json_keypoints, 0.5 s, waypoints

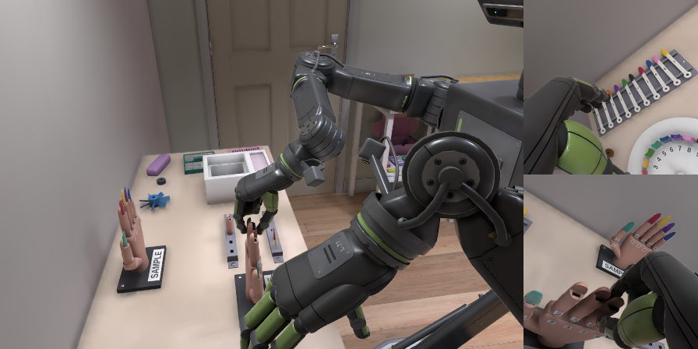R 521 -28 177, 12 0 -99, 98 -16 12, 4, tips 14 35 124, 15 63 126, 7 45 63, -10 43 56, -22 42 51. L 494 298 271, 0 0 -100, -100 0 0, 96, tips 15 12 123, 21 -106 124, 4 -106 125, -13 -107 122, -28 -104 102. Base. Camera 569 554 609, -10 -87 -47, -99 13 -3
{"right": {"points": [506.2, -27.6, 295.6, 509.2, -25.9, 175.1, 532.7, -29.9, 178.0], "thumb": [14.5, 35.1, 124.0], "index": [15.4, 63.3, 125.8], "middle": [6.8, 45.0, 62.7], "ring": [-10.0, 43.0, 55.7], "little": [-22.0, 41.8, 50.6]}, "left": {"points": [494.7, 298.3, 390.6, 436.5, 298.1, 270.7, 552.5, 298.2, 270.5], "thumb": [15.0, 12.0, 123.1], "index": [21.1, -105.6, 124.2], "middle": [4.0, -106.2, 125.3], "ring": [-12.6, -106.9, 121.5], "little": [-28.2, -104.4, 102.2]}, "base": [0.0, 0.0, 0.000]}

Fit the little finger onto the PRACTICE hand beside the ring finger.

{"right": {"points": [513.4, -49.7, 330.6, 509.8, -46.0, 209.3, 546.6, -52.1, 213.8], "thumb": [14.4, 24.6, 123.9], "index": [14.7, 69.5, 125.2], "middle": [6.8, 44.1, 69.7], "ring": [-9.9, 40.8, 61.6], "little": [-21.5, 40.2, 55.2]}, "left": {"points": [495.4, 297.7, 390.1, 437.1, 297.7, 270.3, 553.1, 297.7, 270.0]}, "base": [-0.4, 0.0, 0.000]}
